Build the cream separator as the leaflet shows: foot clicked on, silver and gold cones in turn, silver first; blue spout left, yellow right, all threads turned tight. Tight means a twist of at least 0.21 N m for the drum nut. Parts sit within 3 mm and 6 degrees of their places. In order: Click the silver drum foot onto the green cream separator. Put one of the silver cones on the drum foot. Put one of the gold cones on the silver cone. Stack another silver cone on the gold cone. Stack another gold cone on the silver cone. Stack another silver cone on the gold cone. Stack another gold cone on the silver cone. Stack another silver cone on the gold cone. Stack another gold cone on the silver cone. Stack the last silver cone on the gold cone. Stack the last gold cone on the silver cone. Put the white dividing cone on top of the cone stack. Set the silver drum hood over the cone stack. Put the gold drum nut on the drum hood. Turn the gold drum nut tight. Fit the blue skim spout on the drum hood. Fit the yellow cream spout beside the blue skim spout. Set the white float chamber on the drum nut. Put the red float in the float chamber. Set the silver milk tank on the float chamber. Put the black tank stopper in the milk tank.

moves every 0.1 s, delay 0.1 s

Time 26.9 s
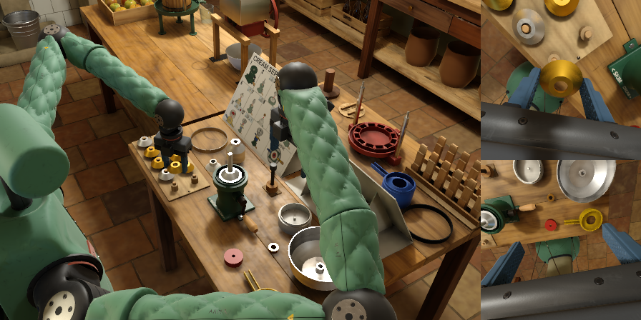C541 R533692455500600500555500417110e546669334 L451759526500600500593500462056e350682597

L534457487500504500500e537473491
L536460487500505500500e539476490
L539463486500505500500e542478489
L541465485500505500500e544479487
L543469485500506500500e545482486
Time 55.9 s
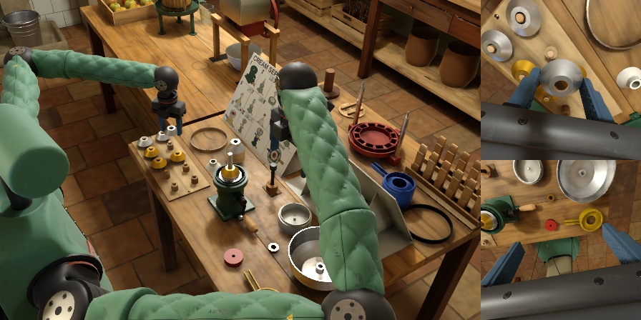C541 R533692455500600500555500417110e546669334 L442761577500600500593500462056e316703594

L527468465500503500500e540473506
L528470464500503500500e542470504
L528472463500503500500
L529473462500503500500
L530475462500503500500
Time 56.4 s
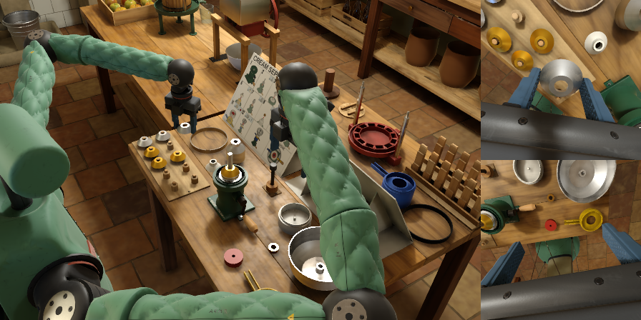C541 R533692455500600500555500417110e546669334 L457745558499600500591501457056e335688597

L530476461499504499500e547475497
L530478462499504499500e547474494
L530479462500503500500e548476493
L530481461500503500500e550479491
L531481460500503500500e551479489
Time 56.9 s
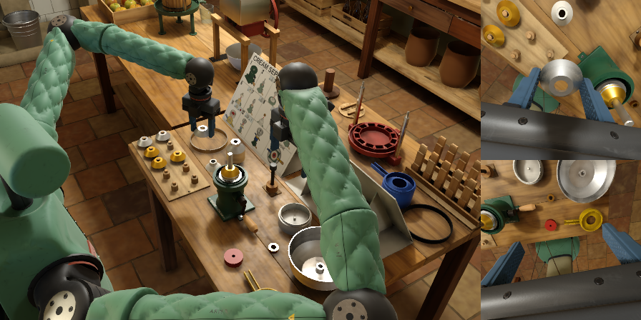C541 R533692455500600500555500417110e546669334 L474733537499600500588501452056e359674594

L532483459500503499500e551481487
L532486459500504499500e552483484
L530492462500503500500e549488485
L526497466500503500500e545493486
L517505477e531499491
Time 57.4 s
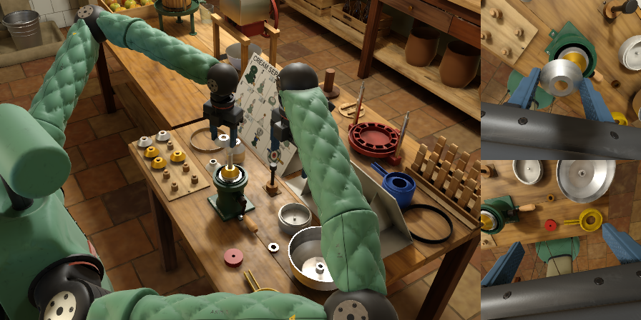C541 R533692455500600500555500417110e546669334 L492727516499600501585501447056e385663587

L508508489
L502505496
hold
L498499500
hold
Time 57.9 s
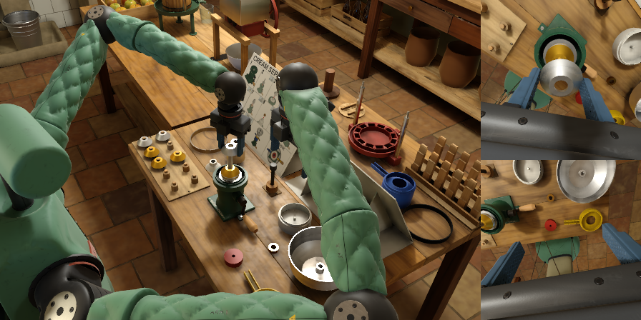C541 R533692455500600500555500417110e546669334 L496730511500600500584501446056e393662584

hold
hold
L498499501
L497499502
hold
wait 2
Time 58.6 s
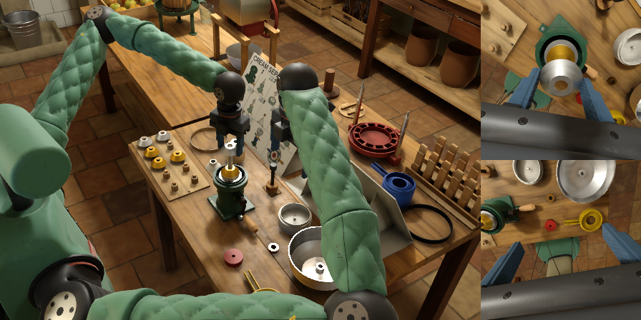C541 R533692455500600500555500417110e546669334 L495730512500600500584501446056e393663584

L499504499
L499509499
L499515500
L499519500499500499500
L499523500e507512503
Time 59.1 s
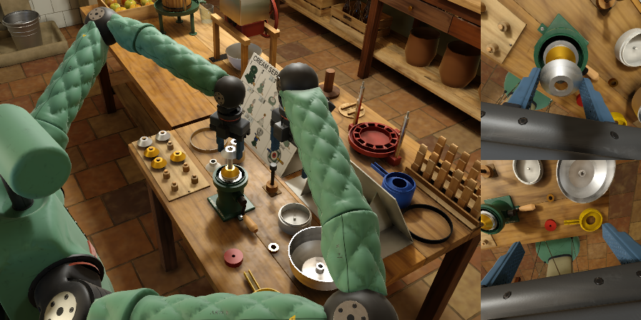C541 R533692455500600500555500417110e546669334 L495734511499600501584501446056e394665585

L498525500
L499527499
L499523500
L499515500
L499509500
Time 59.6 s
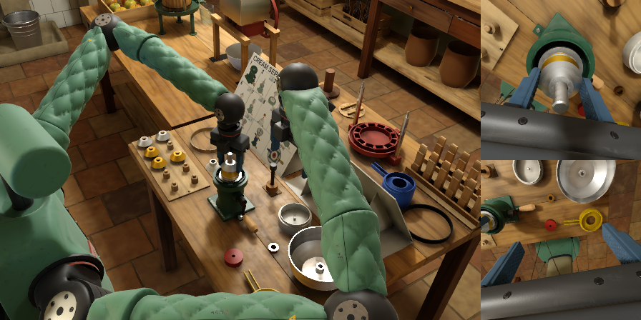C541 R533692455500600500555500417110e546669334 L495748511500600500584500446055e396670587

hold
hold
hold
L499499500
L499499500500500500511
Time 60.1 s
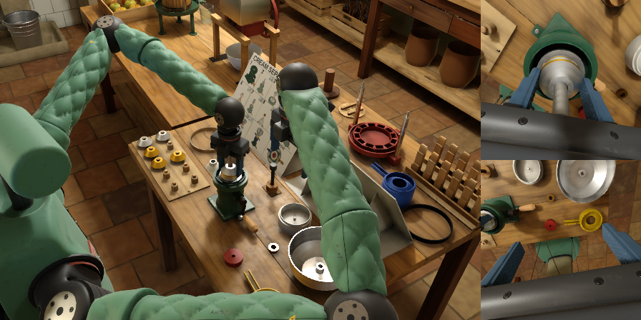C541 R533692455500600500555500417110e546669334 L495750511500600500584500446055e396672587

hold
hold
hold
L499498500
L498491500
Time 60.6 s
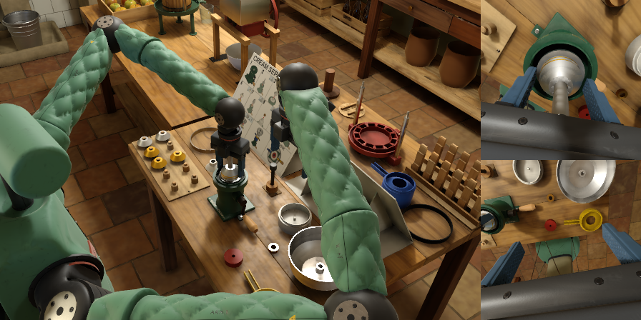C541 R533692455500600500555500417110e546669334 L495750512500600500584500446066e396672587

L498484500
L499477500e499491497
L500476503500499500500
L500484513500497500500
L498495526500495500500
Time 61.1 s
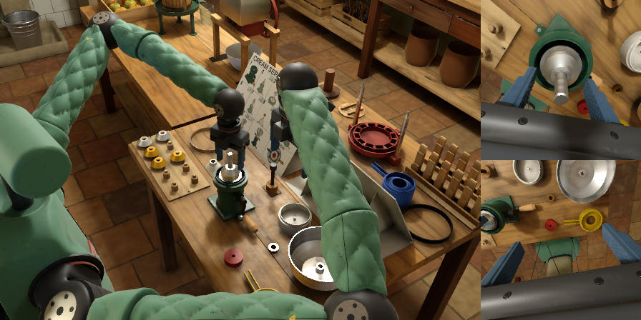C541 R533692455500600500555500417110e546669334 L495742512500600500584500446066e394668586

L494505538500494500500
L491511546500494500500e476515512
L486514547500496500500e473516512
L481515544500497500500e471518512
L477517542501496500500e469520512
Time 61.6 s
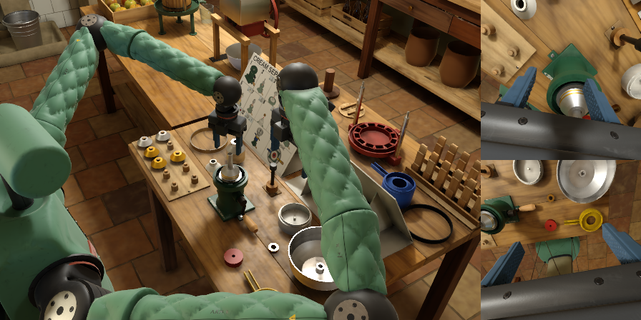C541 R533692455500600500555500417110e546669334 L492745532500600499589500454066e381673592

L474518539501496500500e469520510
L470520536e464521510
L468519532500498500500e464520508
L465520530500497500500e463520506
L462520527e462520504
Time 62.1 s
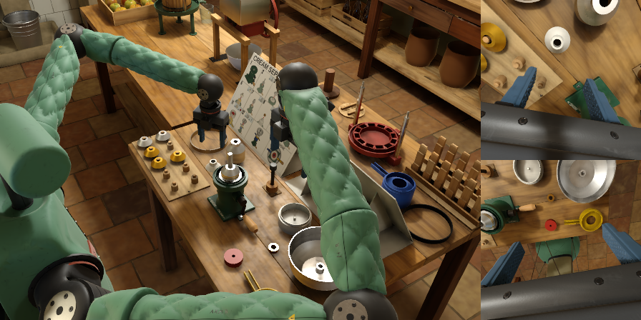C541 R533692455500600500555500417110e546669334 L477756554500600499591500459066e359684597

L459520523501498500500
L458519519501498500500
L457519515
L460516510500499501500
L469512506
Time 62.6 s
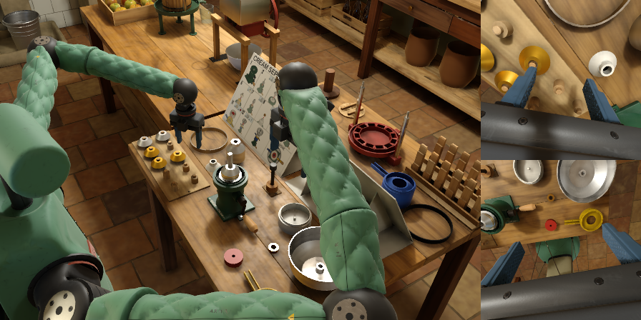C541 R533692455500600500555500417110e546669334 L455768566501600500593499462066e334696598

L480507502500499500500
L491502500
hold
hold
hold
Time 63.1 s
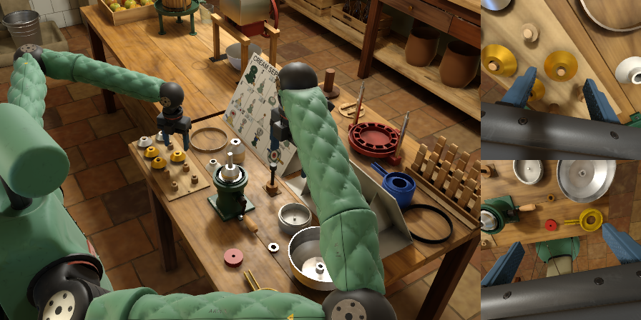C541 R533692455500600500555500417110e546669334 L446772568500600500593500464066e323701596

hold
hold
L500498498
hold
L501498498
hold
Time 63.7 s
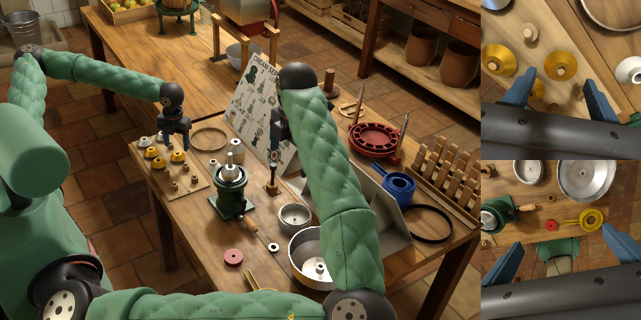C541 R533692455500600500555500417110e546669334 L446772568500600500593500464066e323701596

hold
L499498499
L499500499
L499504499
L499511498e509498501
L499518498
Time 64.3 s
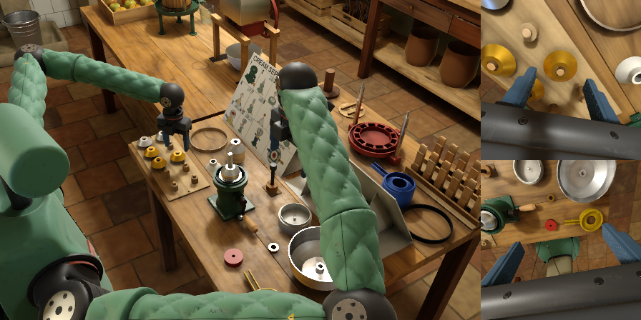C541 R533692455500600500555500417110e546669334 L446773568500600500593500464066e324702597

L500519499
L500517500
L499512499
L499507499
L500503499
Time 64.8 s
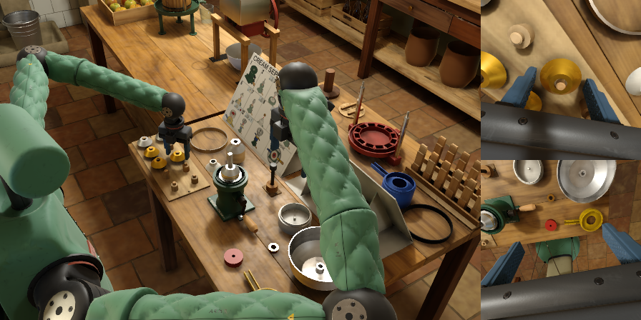C541 R533692455500600500555500417110e546669334 L446782568500600499593500464066e325703597

hold
hold
L500498498501500500484
hold
L499498499500500500500
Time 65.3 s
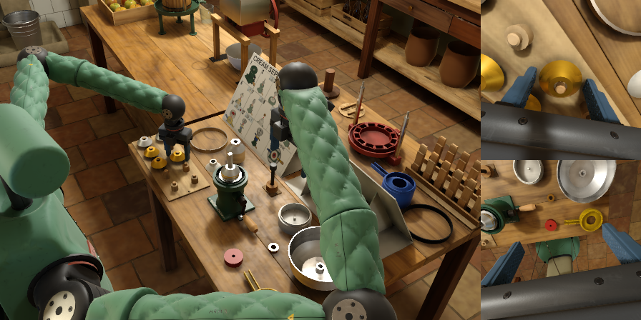C541 R533692455500600500555500417110e546669334 L446784568500600500593500464066e325703597

hold
L500497499
L500491499
L500482499500500500494
L500469498
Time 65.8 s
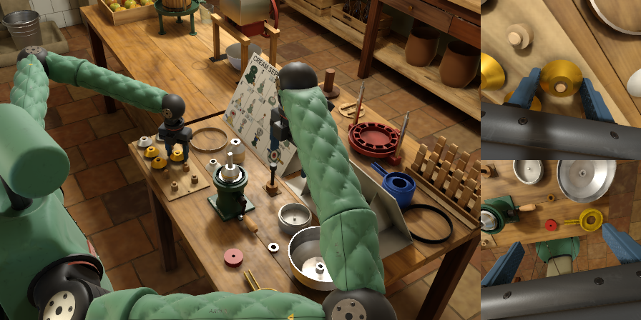C541 R533692455500600500555500417110e546669334 L446782568500600500593500464056e325703597

L501459497e504486499
L508454490500501500500
L515454482500502501500
L520460476500502501500
L524462472500503500500e537473501
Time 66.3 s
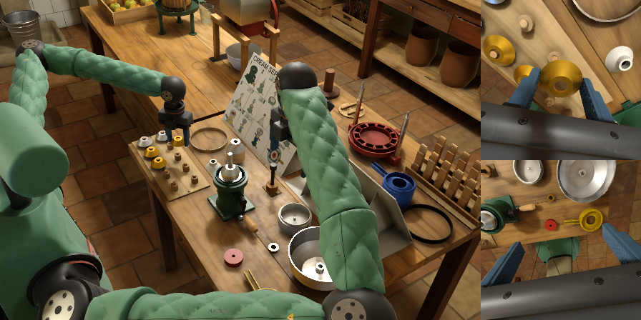C541 R533692455500600500555500417110e546669334 L449762564500600500593500462056e328696597

L525465469500503500500e539471500
L526466468500503500500e541473499
L528469466500504500500e544474498
L529471465500504500500e546475496
L530473465500504500500e547476494
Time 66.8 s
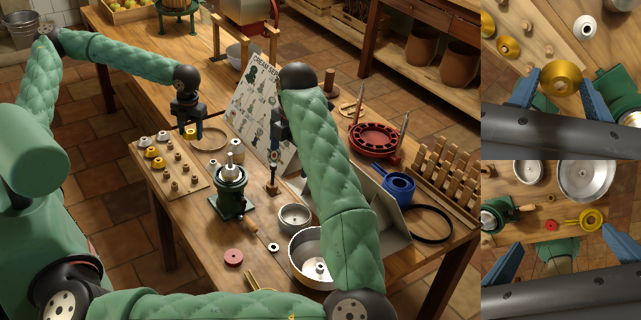C541 R533692455500600500555500417110e546669334 L463744548500600500590500457056e347681596

L530475465500503499500e546477492
L531476463500504499500e548477490
L531477463500504500500e549479488
L531481463499504500500e549482486
L532483463499504500500e550484484
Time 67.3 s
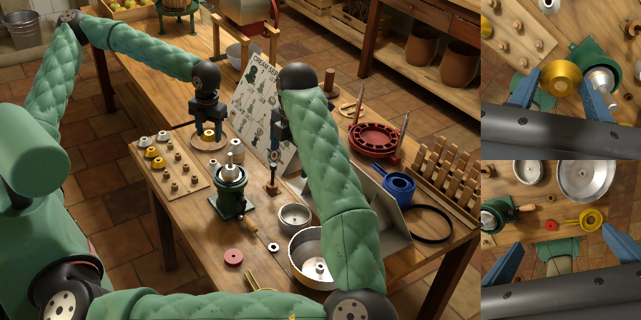C541 R533692455500600500555500417110e546669334 L480731529500600501587501451056e371668591

L528491466500503500500e546489485
L524498469500503499500e541494487
L516504481
L507508491500501499500
L501507497
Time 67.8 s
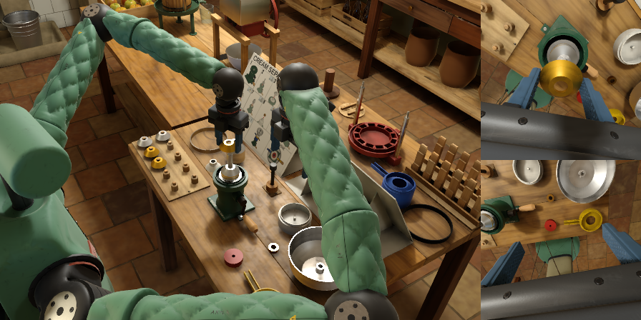C541 R533692455500600500555500417110e546669334 L495728512500600500584500446056e392661584

hold
hold
hold
hold
hold
L498499502
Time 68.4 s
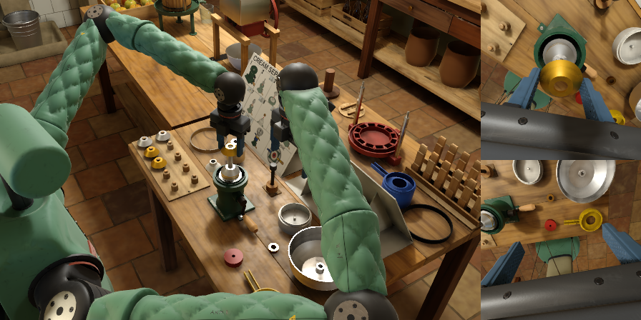C541 R533692455500600500555500417110e546669334 L496730511500600500584500445056e393662584

hold
hold
hold
L499503499
L498508499
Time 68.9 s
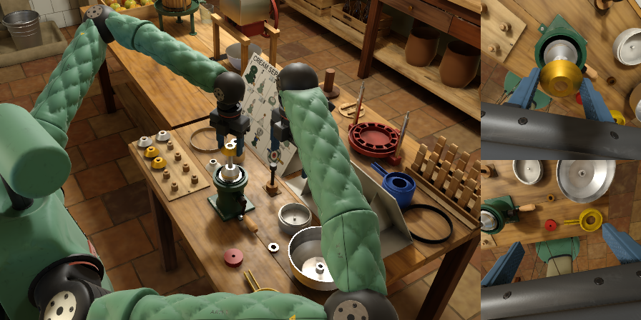C541 R533692455500600500555500417110e546669334 L495730512500600500584500445056e393662584

L498514500
L499519500
L499522500e509511502
L499523500e508511502
L498523499e509513502
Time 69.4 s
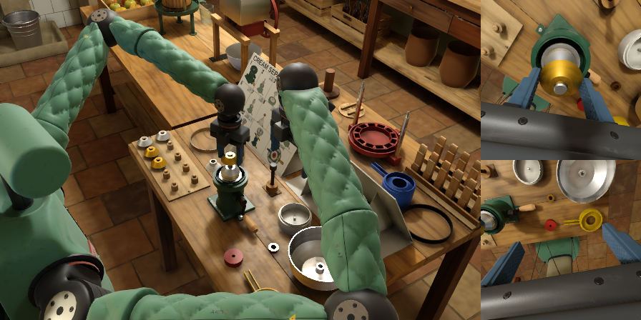C541 R533692455500600500555500417110e546669334 L495740512500600500584500445056e394666585

L498521500e508513503
L499515500e507510502
L499509500e506508501
Le505506500
L499500500
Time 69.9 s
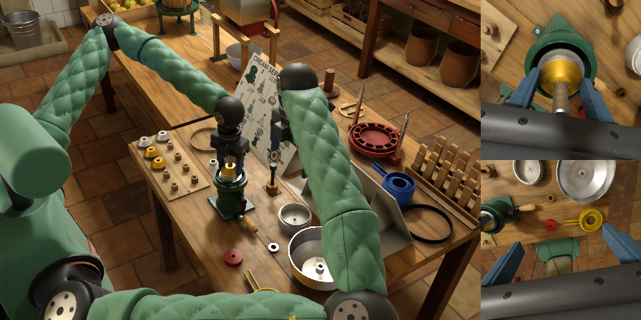C541 R533692455500600500555500417110e546669334 L495749511500600500584500445056e396670586

hold
hold
L499499500500500500510
hold
hold
hold
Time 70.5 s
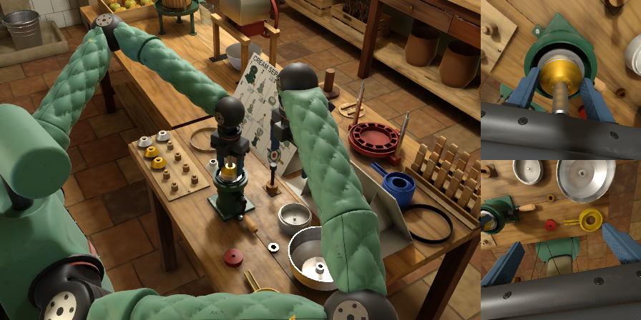C541 R533692455500600500555500417110e546669334 L495749511500600500584500445066e396670586

L499494500
L499486500
L499478501
L499474503
L499479513e493496501
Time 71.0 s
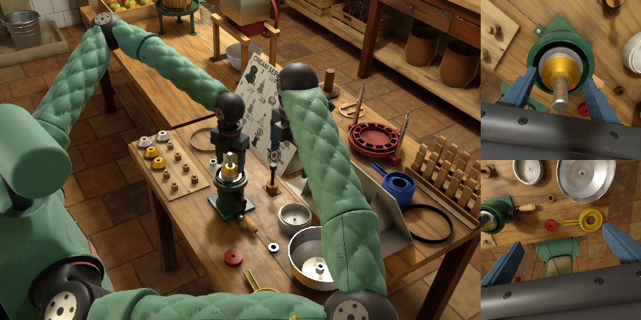C541 R533692455500600500555500417110e546669334 L495745512500600500584500445066e395668586

L498489529500499500500e486503506
L495498543500498500500e478511511
L492505552500497500500e474517513
L488508553500497500500e472519513
L485511553500497500500e470519513
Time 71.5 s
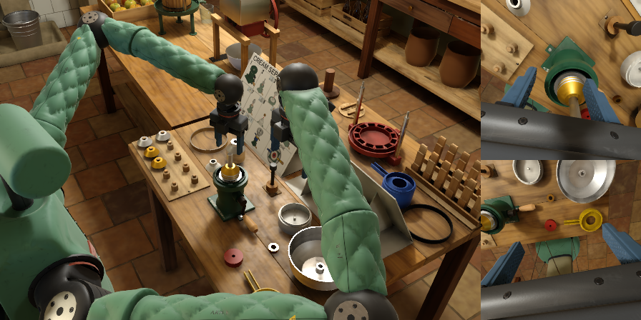C541 R533692455500600500555500417110e546669334 L494740529500600500585500448066e384670590

L482512551500497500500e469519512
L479513548e470519510
L476515547501497500503e468520509
L474515544501497500500e469518507
L470516543500497500500e467519506
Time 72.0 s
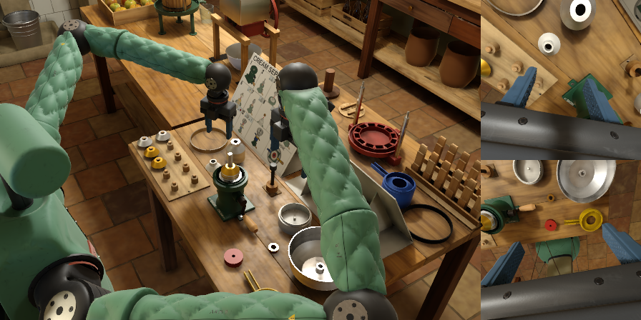C541 R533692455500600500555500417110e546669334 L484748557500600500588500452067e364680596

L467516541500497500500
L464516539501497500500
L462516537501497500500
L461516533500497500500e463518499
L459516530500497501500
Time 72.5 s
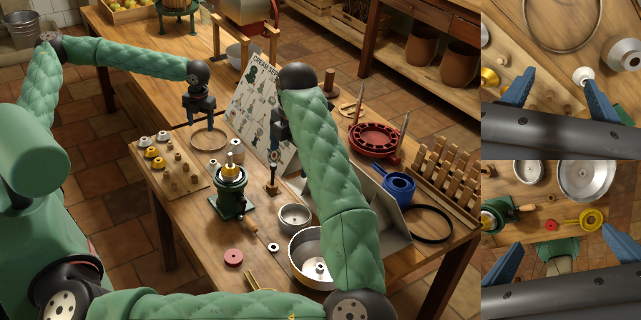C541 R533692455500600500555500417110e546669334 L465757579500600500590500457069e340692598

L457515527501497501500
L455516525501498500500
L454515521500498500500
L454514518500497500500
L461511513
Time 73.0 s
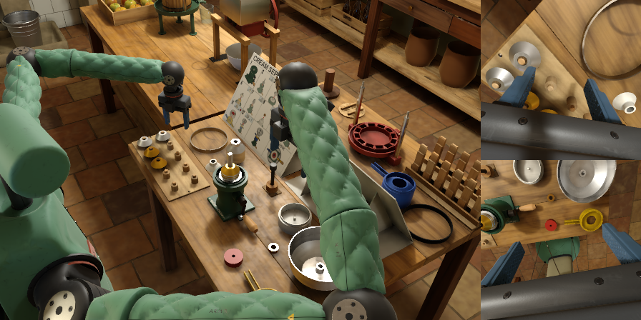C541 R533692455500600500555500417110e546669334 L441767594500600500592500462069e315704594

L471508507
L484503503501499501500
L493501501
L499499499
hold
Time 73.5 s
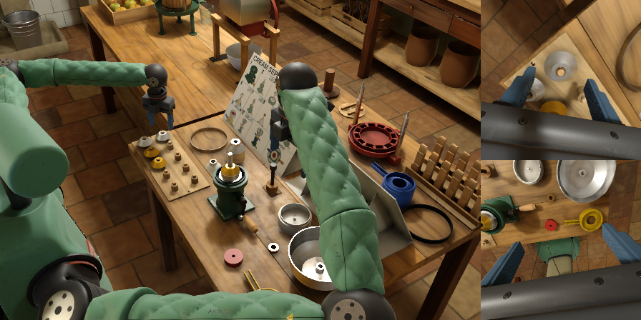C541 R533692455500600500555500417110e546669334 L428772599500600500593500464069e302712590

hold
hold
hold
L500497498
hold
L500498498
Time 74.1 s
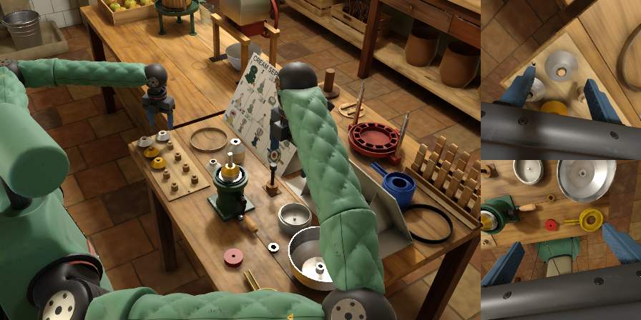C541 R533692455500600500555500417110e546669334 L428771599500600500593500464069e302712590

hold
hold
L500502498
L500507498
L500514498e505496502
L500520499
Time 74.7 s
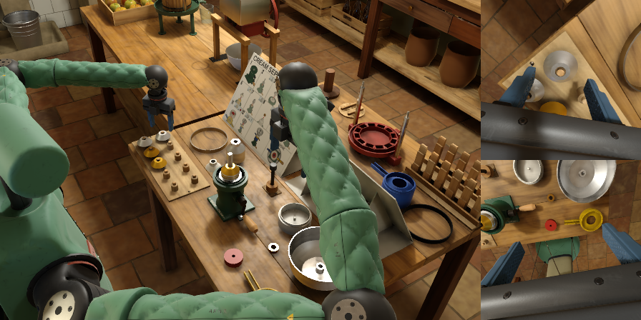C541 R533692455500600500555500417110e546669334 L428773598500600500593500464069e302712590

L500519499
L499515499
L500508499
L499504499
L500501499
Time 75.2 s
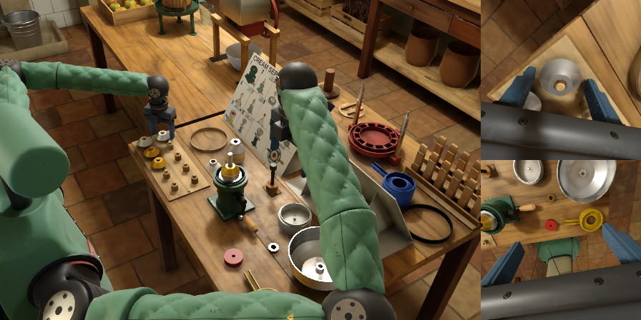C541 R533692455500600500555500417110e546669334 L428783598500600500593500464069e303712590

L500499499
hold
L499498499500500500481
hold
L500498499
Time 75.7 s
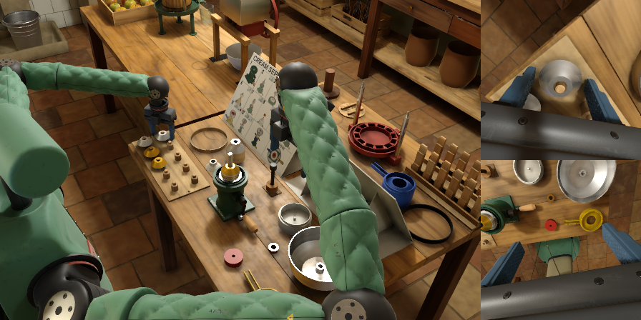C541 R533692455500600500555500417110e546669334 L428783598500600500593500464066e303712590

hold
L500497499
L500490499
L500480498
L500468497
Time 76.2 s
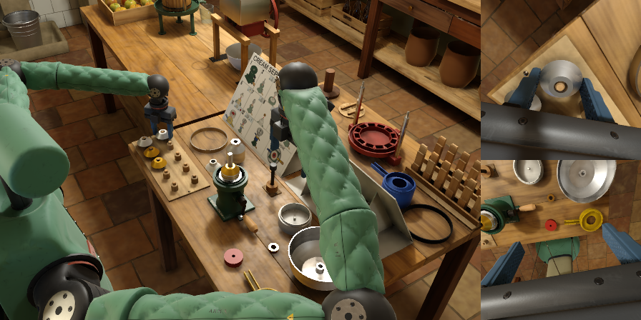C541 R533692455500600500555500417110e546669334 L428781598500600500593500464056e303712590

L502458495
L509455487500501500500
L516457477500502500500e521481507
L523462469500503500500e528477509
L526467466e532475509
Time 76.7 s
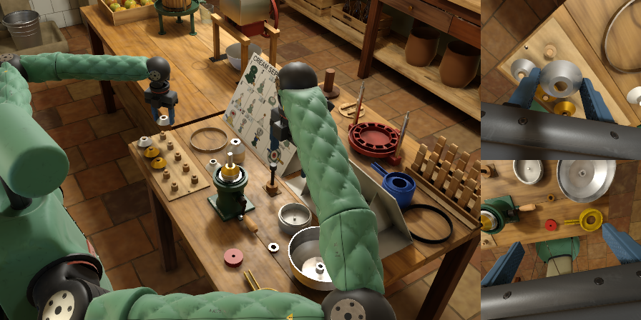C541 R533692455500600500555500417110e546669334 L433760591500600501593500462056e306707591

L528470462499502500500e536474509
L528472461499503500500e538474508
L529475461500503500500e540474507
L529476460500503500500e542475506
L530478459500503500500e545474504
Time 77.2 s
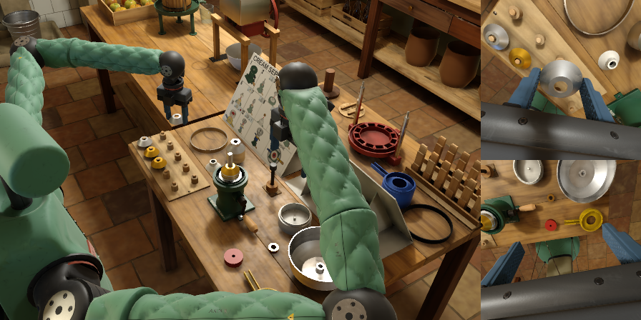C541 R533692455500600500555500417110e546669334 L449745571500600500591500458056e323694595

L531479458500503500500e547473502
L531480458500503500500e547473500
L531480457499503499500e549475498
L531482457499503499500e550476496
L530484458e550478494
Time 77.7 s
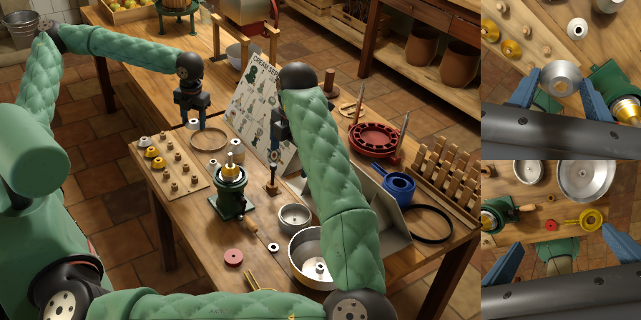C541 R533692455500600500555500417110e546669334 L466735549500600500588500453056e346679596

L532485457500503500500e554477491
L531486458500503500500e552480490
L532487457500503500500e553482488
L532489456500503499500e553484486
L531494458500503499500e552486484
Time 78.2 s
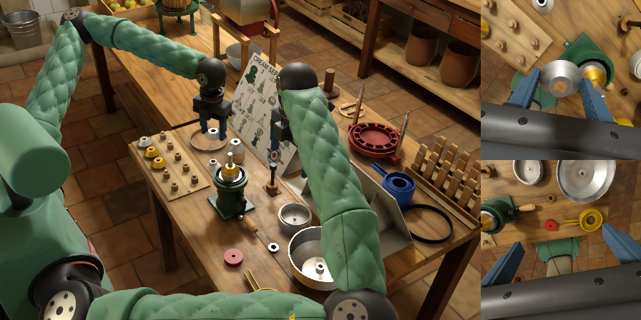C541 R533692455500600500555500417110e546669334 L484728526499600500586501448056e372667591

L528498462499503500500e547490485
L519503473
L509506486500501499500
L502504495
L499501499
